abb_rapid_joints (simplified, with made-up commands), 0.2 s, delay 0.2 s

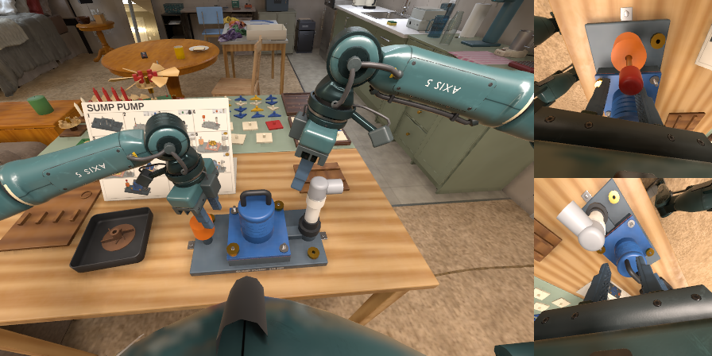R joints 93 40 -79 111 -79 89 6, 406 -94 259, -2 21 -98, -91 40 10, 40. L joints 73 38 -77 110 -98 88 -35, 413 94 146, -2 -17 -99, 96 -27 3, 40. Torso joints 436. Base. Camera 111 -6 547, 71 -6 -70, -8 -100 0
T_ROB_R: MoveAbsJ [92.5,39.9,-79.5,111.2,-79.1,89.1,6.4], v10, fine, tool0;
T_ROB_R: g_MoveTo 40.1;
T_ROB_L: MoveAbsJ [72.9,37.6,-76.8,110.1,-97.7,88.3,-35.5], v10, fine, tool0;
T_ROB_L: g_MoveTo 39.9;
Set_torso [435.6];
Set_base [0.0,0.0,0.0];

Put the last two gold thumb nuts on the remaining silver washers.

T_ROB_R: MoveAbsJ [89.2,46.4,-77.7,125.0,-84.6,87.8,-22.2], v300, fine, tool0;
T_ROB_L: MoveAbsJ [73.1,32.7,-75.4,99.1,-94.0,92.0,-5.5], v300, fine, tool0;
Set_base [0.0,0.1,0.0];
